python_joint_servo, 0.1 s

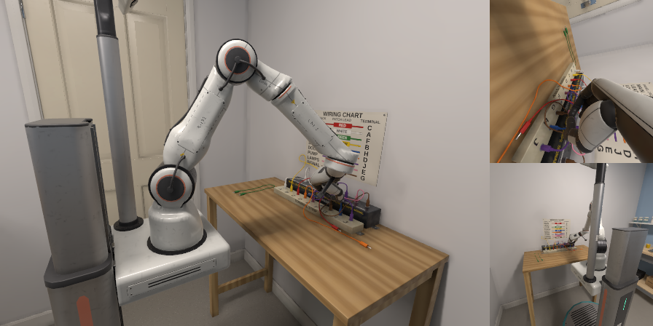R joints 22 22 112 -90 -61 21, 672 -49 109, 65 0 -76, 5 100 3, 0, tips 25 56 155, 27 75 157, 9 61 105, -14 57 94, -31 55 85. Torso joints 556. Base. Camera -81 -642 472, 48 84 -24, 87 -50 1
arm.servo_j([0.382, 0.391, 1.958, -1.567, -1.065, 0.368])
arm.gripper.move(0.000)
arm.move_thumb(0.025, 0.056, 0.155)
arm.move_index(0.027, 0.075, 0.157)
arm.move_middle(0.009, 0.061, 0.105)
arm.move_ring(-0.014, 0.057, 0.094)
arm.move_little(-0.031, 0.055, 0.085)
torso.move(0.556)
base.move(0.000, 0.000, 0.000)

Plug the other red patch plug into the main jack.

arm.servo_j([0.441, 0.470, 1.867, -1.733, -1.126, 0.526])
arm.move_thumb(0.025, 0.059, 0.153)
arm.move_index(0.027, 0.071, 0.155)
arm.move_middle(0.009, 0.060, 0.100)
arm.move_ring(-0.014, 0.057, 0.090)
arm.move_little(-0.030, 0.056, 0.081)
